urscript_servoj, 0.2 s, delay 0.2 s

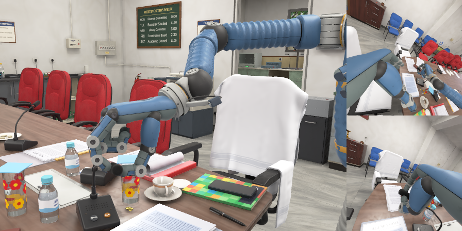R joints 87 46 73 82 20 49 -76, 951 -418 226, 45 -1 -89, 82 -40 42, 8, tips 30 49 176, 32 94 179, 11 72 102, -18 68 90. L joints 126 41 51 115 70 13 -53, 673 -8 473, -7 -87 -49, -97 -5 23, 154, tips 26 17 196, 37 -167 199, 7 -168 200, -22 -169 194. Torso joints 334. Camera 1345 153 488, -71 -68 -19, -69 72 1
servoj([1.5219, 0.7954, 1.2744, 1.4297, 0.3543, 0.8528, -1.3310]) # right
rq_move(241) # right
set_thumb([0.030, 0.049, 0.176]) # right
set_index([0.032, 0.094, 0.179]) # right
set_middle([0.011, 0.072, 0.102]) # right
set_ring([-0.018, 0.068, 0.090]) # right
servoj([2.1963, 0.7174, 0.8969, 2.0085, 1.2155, 0.2288, -0.9297]) # left
rq_move(0) # left
set_thumb([0.026, 0.017, 0.196]) # left
set_index([0.037, -0.167, 0.199]) # left
set_middle([0.007, -0.168, 0.200]) # left
set_ring([-0.022, -0.169, 0.194]) # left
set_torso([0.334])

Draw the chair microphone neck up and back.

servoj([1.5656, 0.9944, 1.3289, 1.5240, 0.4047, 0.6774, -1.2719]) # right
rq_move(255) # right
set_thumb([0.030, 0.054, 0.174]) # right
set_index([0.033, 0.088, 0.176]) # right
set_middle([0.011, 0.071, 0.102]) # right
servoj([2.1878, 0.7208, 0.9025, 2.0090, 1.2035, 0.2322, -0.9240]) # left
set_torso([0.335])
